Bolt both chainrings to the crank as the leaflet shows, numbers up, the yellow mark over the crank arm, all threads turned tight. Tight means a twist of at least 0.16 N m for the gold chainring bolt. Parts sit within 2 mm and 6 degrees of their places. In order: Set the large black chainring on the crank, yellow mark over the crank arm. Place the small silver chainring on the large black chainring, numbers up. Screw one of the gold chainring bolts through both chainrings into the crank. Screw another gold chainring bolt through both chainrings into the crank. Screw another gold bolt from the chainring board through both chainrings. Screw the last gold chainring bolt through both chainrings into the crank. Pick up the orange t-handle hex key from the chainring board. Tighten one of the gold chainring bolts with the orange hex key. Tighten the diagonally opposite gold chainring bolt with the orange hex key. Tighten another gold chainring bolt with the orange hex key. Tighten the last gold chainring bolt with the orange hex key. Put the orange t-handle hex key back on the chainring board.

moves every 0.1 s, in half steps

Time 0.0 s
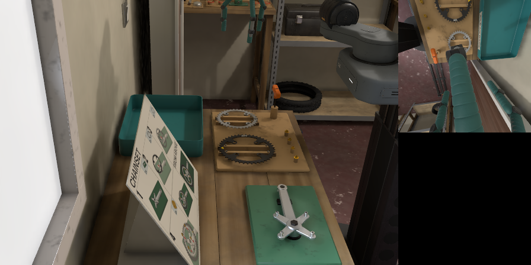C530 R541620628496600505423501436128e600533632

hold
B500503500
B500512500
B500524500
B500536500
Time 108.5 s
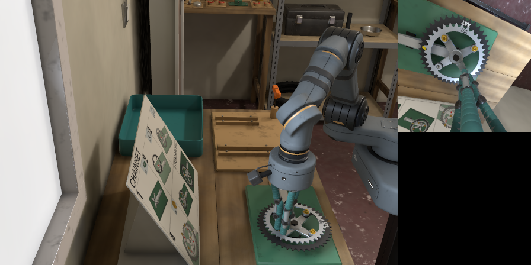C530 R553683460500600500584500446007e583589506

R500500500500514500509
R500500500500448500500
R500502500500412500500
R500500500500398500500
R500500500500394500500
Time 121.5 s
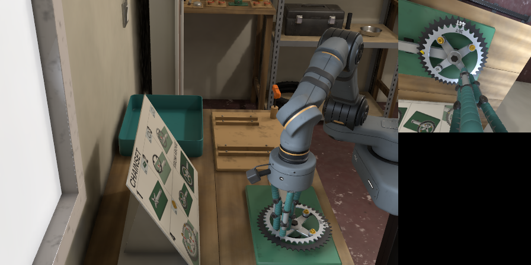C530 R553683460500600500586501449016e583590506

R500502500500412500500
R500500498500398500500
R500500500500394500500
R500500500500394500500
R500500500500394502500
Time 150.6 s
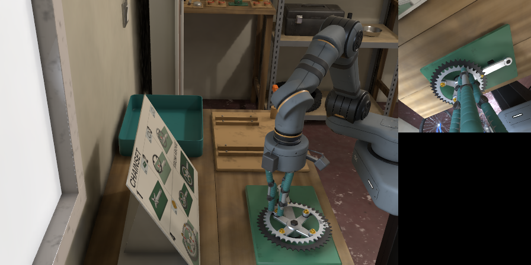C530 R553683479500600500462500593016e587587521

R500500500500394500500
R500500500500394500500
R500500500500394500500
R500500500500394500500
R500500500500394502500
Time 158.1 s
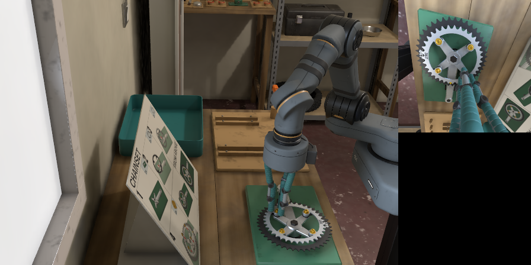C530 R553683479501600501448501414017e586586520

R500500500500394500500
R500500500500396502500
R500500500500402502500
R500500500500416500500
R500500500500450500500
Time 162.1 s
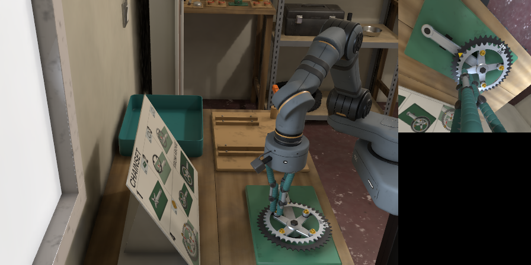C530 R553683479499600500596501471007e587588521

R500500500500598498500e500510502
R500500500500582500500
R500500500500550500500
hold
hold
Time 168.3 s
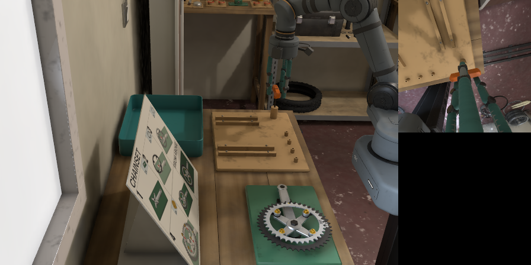C530 R575671627500600500449500586047e620584592

hold
R500500500500502500460
R500500500500502500460
R500500500500500500460
R500500500500500500460
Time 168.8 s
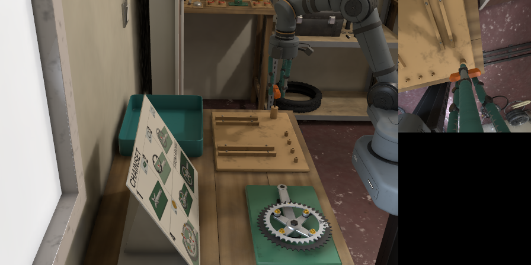C530 R575671627500600500449500586032e620584592

R500500500500500500464
hold
hold
hold
hold
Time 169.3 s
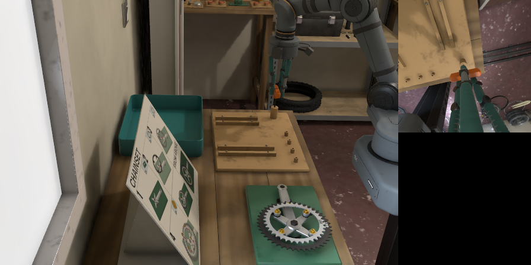C530 R575671627500600500449500586028e620584592

hold
R500482500
R500462500
R500434498500496500500
R500414492504492501500
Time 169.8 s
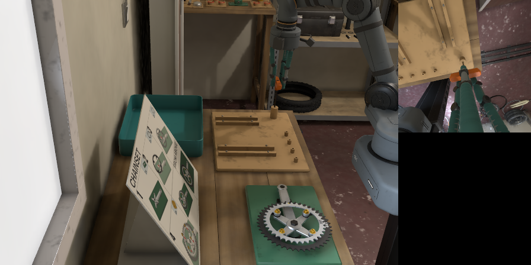C530 R575660627499600500447500585027e621583591

R497414463511484504500
R493428431521474508500
R482446409532464515500
R469464402541456520500
R455480401540450522500
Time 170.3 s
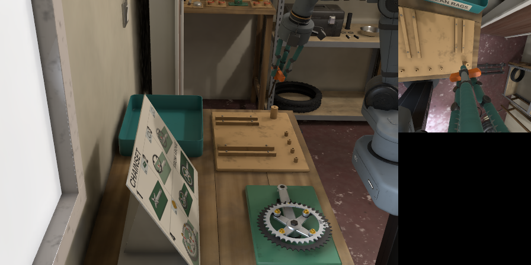C530 R570645606482595526426469560027e637575572

R444490403535446521500
R446496403522448513500
R455500397511452504500
R469500392504456499500
R480500388501458496500
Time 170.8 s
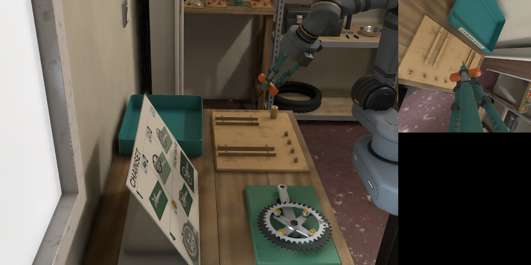C530 R558644579461587528412455515027e645575571

R488500385499460496500e486496497
R490502386497460495500
R493502380496458497500
R489500382496458499500
R490502386496460497500
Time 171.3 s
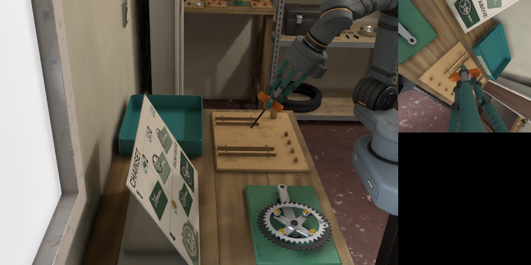C530 R555645548455589511411458481027e639575570

R494500387495460497500
R500500386495462497500
R507500385495462493500
R515502387496462487500
R526504391498462479500
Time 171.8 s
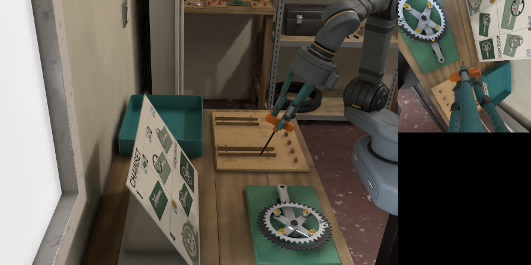C530 R558645517462592493420464452027e627575565

R536504393504462472500
R541504396509462467500
R545510397513462466500
R545516399517462467500
R535526407515466475500
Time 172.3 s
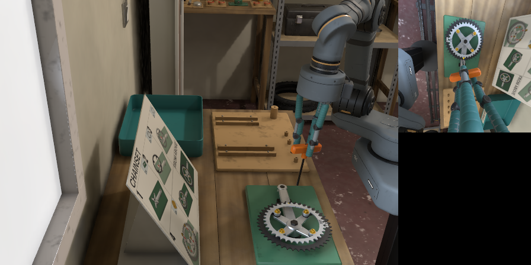C530 R569647489494600497436494423027e607577543

R522536421512472482500
R511538453506482491500
R504534482500492498500
R502520500
hold
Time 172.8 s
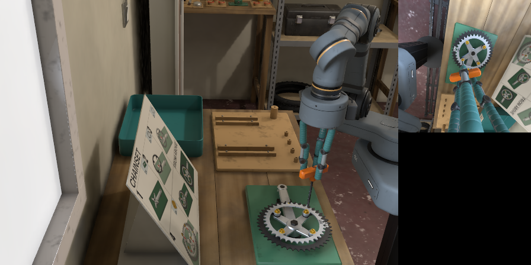C530 R571655480500600500445501416027e600581530

R500498502500500500500
hold
R500500500
hold
R500500500
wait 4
R500502500500502500500
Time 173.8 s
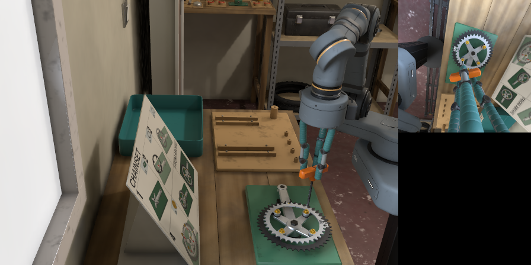C530 R571655480500600501445501416027e600581530

R500506500500504500500
R500510500500506500500
R500510500498506500500
R500508500498506500500
R500506502500506500500
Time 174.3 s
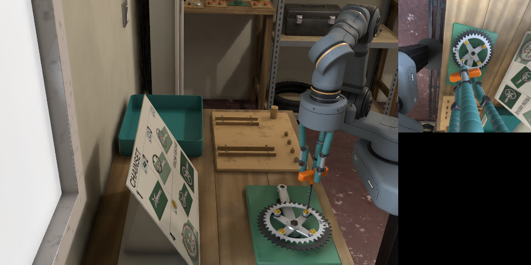C530 R571657480501600500441500419027e600581531

R498508500500504502500
R498508500
R500506500
R500506500
hold
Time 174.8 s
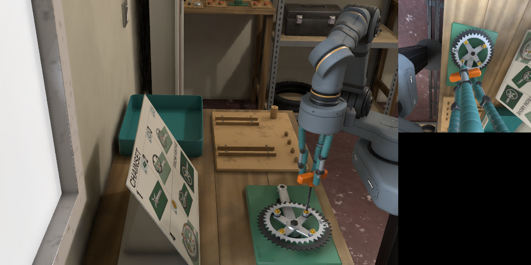C530 R571659480500600500440500420027e600581531

R500502500
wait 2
R500502500500528500500e502508498
R502504500500558500500
R504504501498580500500
R504504501498592500500
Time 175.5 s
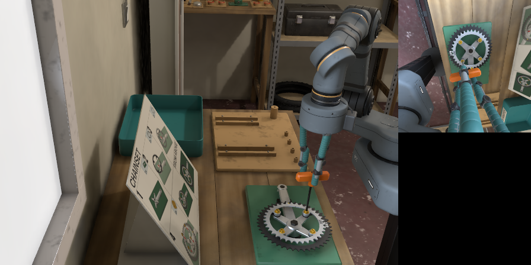C530 R572659480499600500415499447027e601582531

R504504499500596498500
R503504496500598498500
R503504496498600498500e505512497
R503504496498600500500
R503504496498598500500
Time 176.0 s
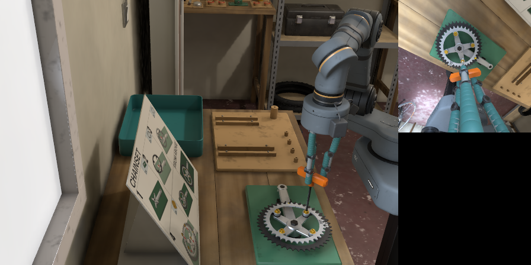C530 R573659480499600500407499536027e602584530

R501504494498598500500
R501504494498598500500
R499504494498598500500
R499504496498600500500e503514495
R497504495498598500500
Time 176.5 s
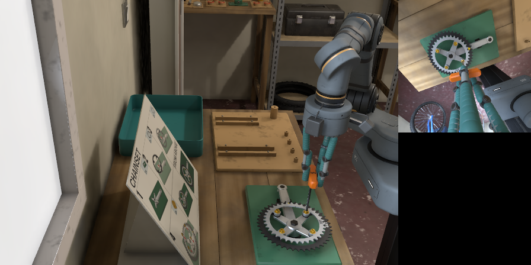C530 R573659478499600501472499596027e603586529

R497504495498590500500
R496504497498582500500
R496504497500578500500
R496504497500578502500
R496504499500580502500e505516495
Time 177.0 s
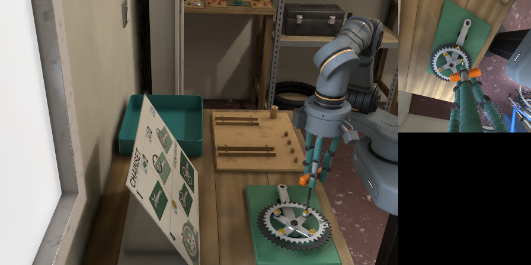C530 R572659478499600501547499588027e602588527

R496504499498576502500
R500500500500484500500
R502500500
hold
hold
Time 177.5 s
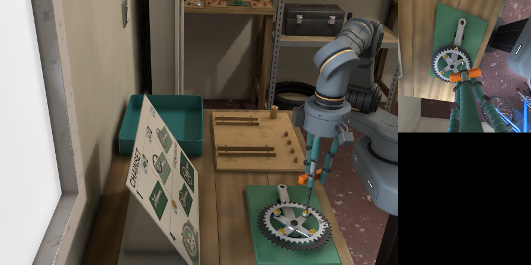C530 R572659478499600501553500585027e602589527

hold
R500490500
R500482500
R500482500
R498486500500496500500
